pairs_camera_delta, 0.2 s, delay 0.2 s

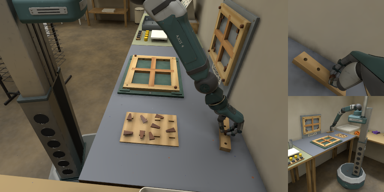R 323 136 684, 2 80 60, 92 22 -32, 6, tips 15 35 124, 24 56 125, 6 56 124. Base. Camera 1366, 1 -79 -62

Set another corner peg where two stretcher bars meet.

position x=+0 y=-15 z=-12 rotation rx=-0.1 ry=+0.0 rz=+0.0 grip=-6 thumb thumb_x=+1 thumb_y=+8 thumb_z=-3 index index_x=-1 index_y=-5 index_z=-2 middle middle_x=+1 middle_y=-3 middle_z=-1
